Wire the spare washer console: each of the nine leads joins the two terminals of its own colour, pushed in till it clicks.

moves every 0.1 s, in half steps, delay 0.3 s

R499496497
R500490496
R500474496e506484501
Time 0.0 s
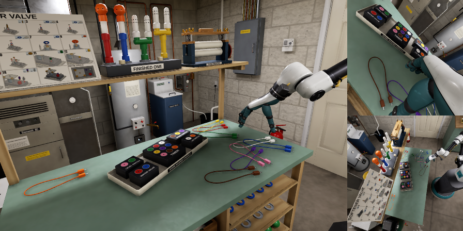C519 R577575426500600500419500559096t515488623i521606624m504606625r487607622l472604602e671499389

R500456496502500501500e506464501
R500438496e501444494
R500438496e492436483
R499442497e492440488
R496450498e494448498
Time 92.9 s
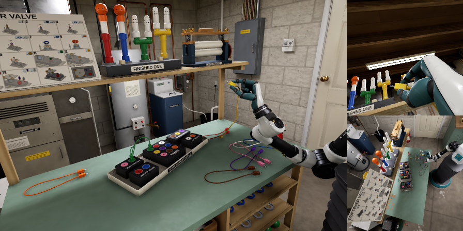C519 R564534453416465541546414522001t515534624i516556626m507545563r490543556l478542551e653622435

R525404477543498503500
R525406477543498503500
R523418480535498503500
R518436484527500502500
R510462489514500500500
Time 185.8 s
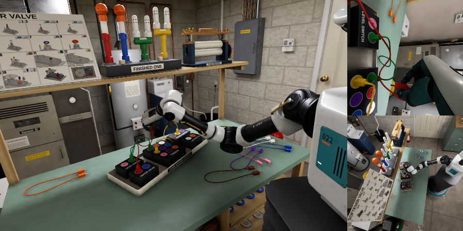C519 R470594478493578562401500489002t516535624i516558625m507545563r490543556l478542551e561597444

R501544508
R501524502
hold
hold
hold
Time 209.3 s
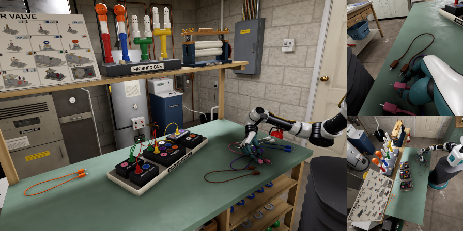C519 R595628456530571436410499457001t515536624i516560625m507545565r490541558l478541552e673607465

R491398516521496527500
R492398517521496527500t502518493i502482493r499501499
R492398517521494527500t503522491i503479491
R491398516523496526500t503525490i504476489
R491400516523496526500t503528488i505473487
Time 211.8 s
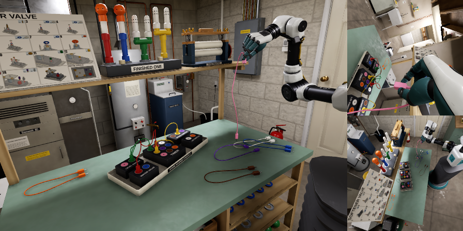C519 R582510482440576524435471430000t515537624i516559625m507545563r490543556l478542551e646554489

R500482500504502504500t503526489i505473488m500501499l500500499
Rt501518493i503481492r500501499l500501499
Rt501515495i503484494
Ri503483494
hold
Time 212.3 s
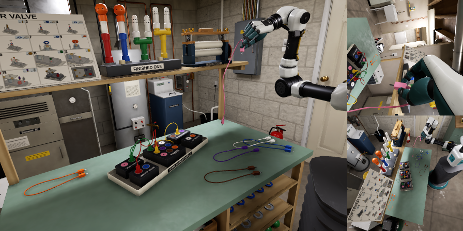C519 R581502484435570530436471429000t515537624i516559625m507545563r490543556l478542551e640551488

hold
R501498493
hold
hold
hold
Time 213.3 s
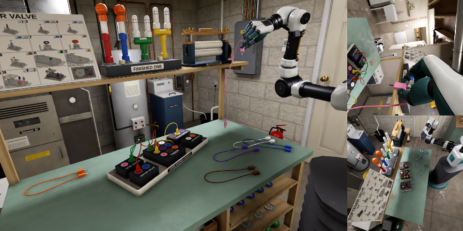C519 R581502484435570530436471429002t514536624i516559625m507546562r490544555l478543550e640551488

R481552467501490487500
R478560462501488484500
R480558463501488484500
R483544471501490487500
R492524482500494492500
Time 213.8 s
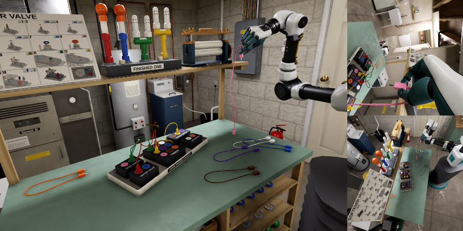C519 R578511479438574527438475425002t514536624i516559625m507546562r490544555l478543550e639556488

hold
hold
hold
hold
hold
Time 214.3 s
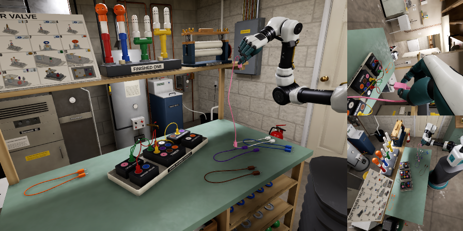C519 R576518475442578524441479422002t514536624i516559625m507546562r490544555l478543550e638559487

hold
B502505502
B506513507
B511524513
B516535518
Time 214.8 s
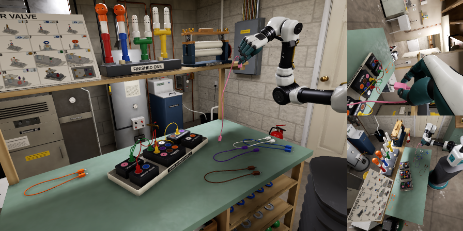C519 R576518475442578523441479422002t514536624i516559625m507546562r490544555l478543550e637559486

B520545522
B523552526
B524557530
B526560531
B527563533
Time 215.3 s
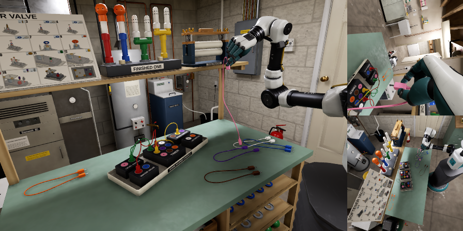C519 R552518456440578519446479418002t514536624i516559625m507546562r490544555l478543550e611559472

R503496497 B527564533
B526562532
B525557529
B523551526
B519543522
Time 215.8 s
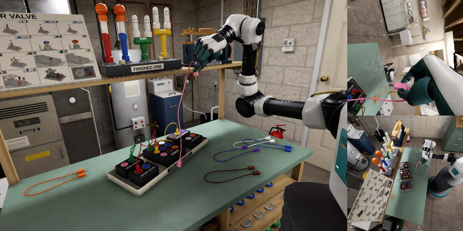C519 R515518423439578512456479413002t514536624i516559625m507546562r490544555l478543550e573559445

B515535518
B510525513
B506514508
hold
hold
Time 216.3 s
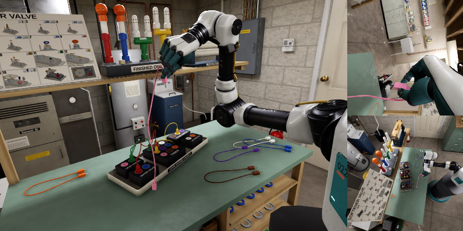C519 R494518399438578508462479410002t514536624i516559625m507546562r490544555l478543550e554559428

hold
hold
hold
hold
hold
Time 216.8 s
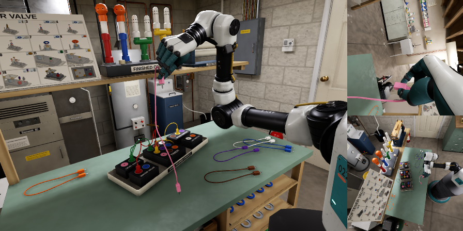C519 R493518398438578507463479410002t514536624i516559625m507546562r490544555l478543550e549559424

hold
hold
hold
hold
hold
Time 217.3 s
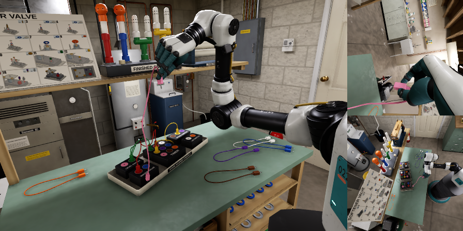C519 R492518397438578507463479409002t514536624i516559625m507546562r490544555l478543550e548559424

R493496467494494502500t502516495i502486495l501499500
R484496439487490501500t502513496i502488496
R477502413479484501500t501512496i501490496
R474506405477484501500t501511497i502491497
R479514423481486500500t500510497i501491497
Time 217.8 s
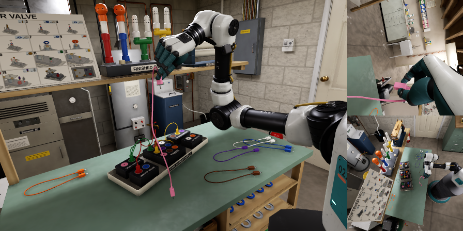C519 R491518392437578502466475409002t514536625i516559625m507546562r490544555l478542550e545561422

R486518449488490500500t500509497
R496518479494496502500m500499501r500500501l500500501
R502514492t501508498i502492498r500499501
R503510498i501492498
R502508496m500500501
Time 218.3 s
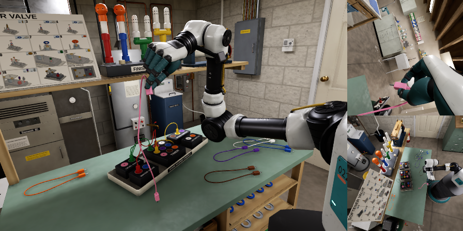C519 R486522376438577486475463410002t514536624i516560625m507545562r490544556l478542551e539568415

R501508494i501492498r500500501l501499501
R500508496m500500501
R501508497
R502508499
R503508498
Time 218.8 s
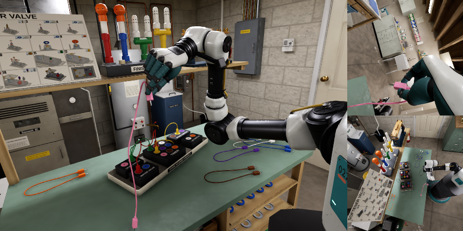C519 R486525376437577485475463411002t514536625i516560626m507545564r490543557l478541552e542570416

R501508502501502497500
R500510512501506494500
R498512527503510491500
R499514546504516488500
R497516559505522482500
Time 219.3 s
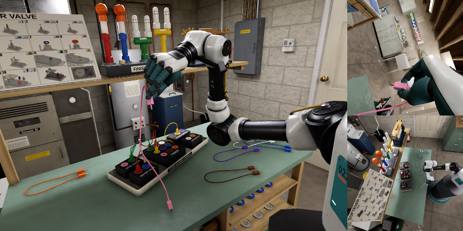C519 R486528377438578487473463411002t514536625i516560626m507545564r490543557l478541552e544572417

R497520566504524481500
R497522569504524481500
R497528576501526480500
R497534588499526477500
R494542601494528475500
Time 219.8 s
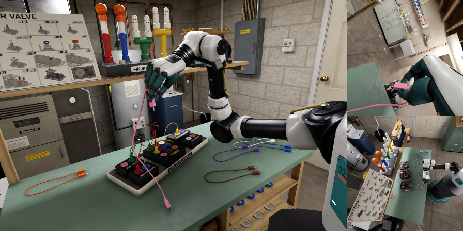C519 R486533391447585498456470415002t514536625i516560626m507545564r490543557l478541552e548571420

R495548610492530477500
R494556613493536478500
R496562608499542479500i501491497
R495570596507550481500t501510497i502490497
R494578587515560483500t501512496i502488496m500500499r500500499l500501499
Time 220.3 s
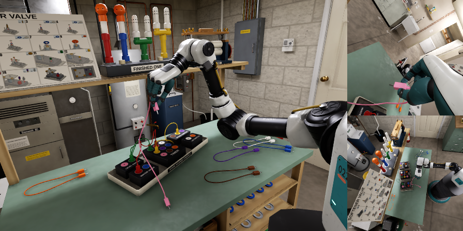C519 R485544415465594504432478430002t514536625i516560626m507545564r490543557l478541552e555571425

R492584579522566486500t501513495i502487495
R493584574526564488500t501514495i501486495
R495586565531554492500t502515495i502485495
R497590562537544498500i502486495r500501499
R501598554548526507500
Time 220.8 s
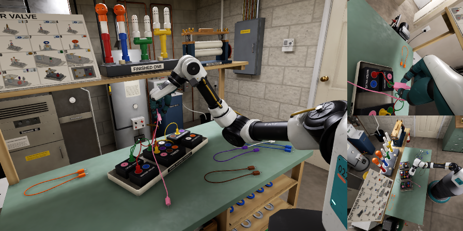C519 R484566442488596526404495473001t514536624i516559625m507545563r490543557l478542551e559581423

R504602547555510512500
R506602539554498513500
R503598534546496513500
R502590525532496508500
R499582517518498505500t501514495i502487495
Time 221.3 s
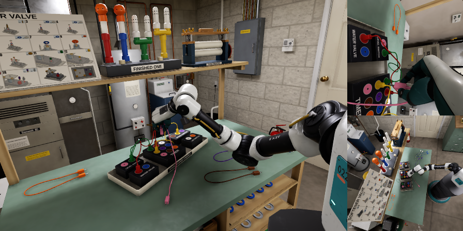C519 R484587456493582557400497492001t514536624i516560626m507545563r490543556l478542551e568596417

R498560511t501512496i502488496
R499546506t501508498i501493498
R499522503t501507498r500499501
R502508499m499500501l501500501
Ri501493498l501499501
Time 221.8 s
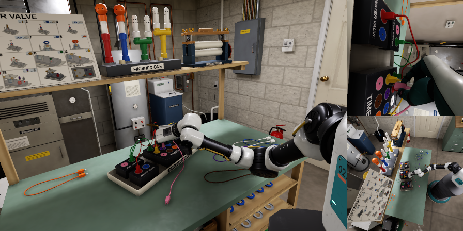C519 R484607462488569572401493489001t514536624i516560625m507545563r490543556l478542551e582606412

Rm500500502r500500501
hold
hold
hold
R499494498
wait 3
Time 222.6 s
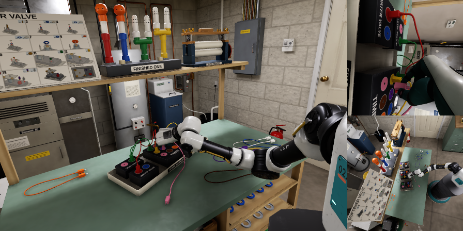C519 R484610463488569571401493489002t514536624i515560626m507545565r490543558l479541552e583607411

R503506498502500503500
R503516498504500507500
R505520497
R502514496502500503500
R501508497
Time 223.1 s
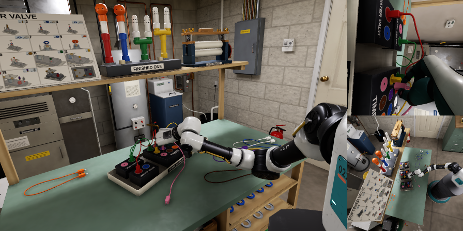C519 R483610463487568572401492489002t514536624i515560626m507545565r490543558l479541552e583608410

R501506497
R502508499t502508498i501492498
R503508501t503509497i502490497m500500499
Rt503510497i502489497r500500499l500501499
R502502499t503512496i502487496m500500498
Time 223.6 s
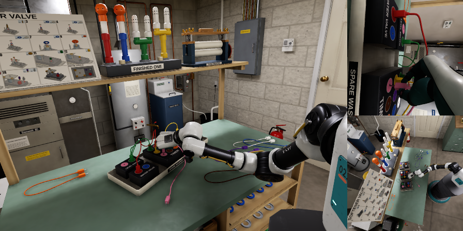C519 R484614462485567573401490489001t513536624i515560626m507545565r490543558l479541552e585609409

Rt503513496i502486495
Rt503514495i502484494r499501499
hold
Rt504514495i503485495
hold
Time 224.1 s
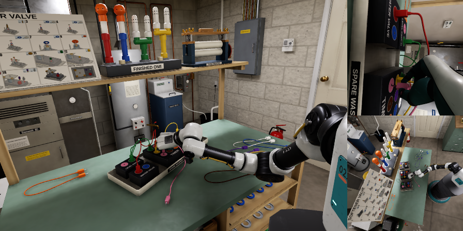C519 R484614463485567573401490489001t513537624i516560626m507545563r490543557l478542551e586609409

hold
R502490499
R501480497
R499482498498500501500
R498492497498500504500t502510497i500490496
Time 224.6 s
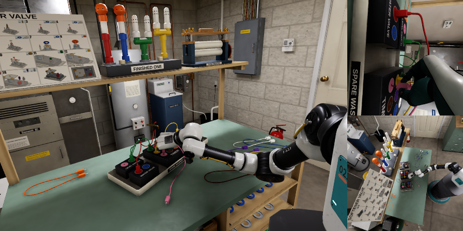C519 R484614463485567573401490489001t514537624i517560626m507545563r489543556l478542551e586609409

R501498497t502506499i500493498
Rm500500501r500499501
Rl500499501
Rt501507498m500500502
hold
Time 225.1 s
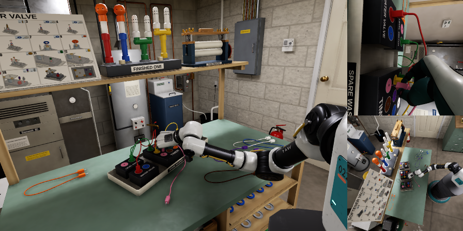C519 R484613463484567572401488489002t515536625i516560626m507545563r490543556l478542551e586609410

hold
R500496496503498491500
R498498497507498481500
R498500497506500484500
R499502498
R501504497
